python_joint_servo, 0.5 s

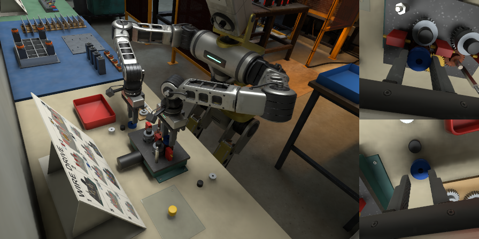R joints 95 33 -101 104 -88 81 -102, 426 -108 867, 1 0 -100, -14 -99 0, 31. L joints 108 34 -106 104 103 -80 59, 425 117 923, 0 0 -100, -15 -99 0, 37. Torso joints 347. Base. Camera 857 584 1517, -56 -55 -62, -75 65 10
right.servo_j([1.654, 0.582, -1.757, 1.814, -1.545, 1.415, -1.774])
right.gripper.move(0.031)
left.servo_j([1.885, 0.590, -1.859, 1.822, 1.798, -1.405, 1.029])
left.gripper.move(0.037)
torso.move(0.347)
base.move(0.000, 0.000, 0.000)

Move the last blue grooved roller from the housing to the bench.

right.servo_j([1.765, 0.350, -1.647, 1.692, -1.397, 1.540, -1.666])
left.servo_j([1.926, 0.737, -1.848, 1.817, 1.816, -1.478, 0.886])
left.gripper.move(0.000)
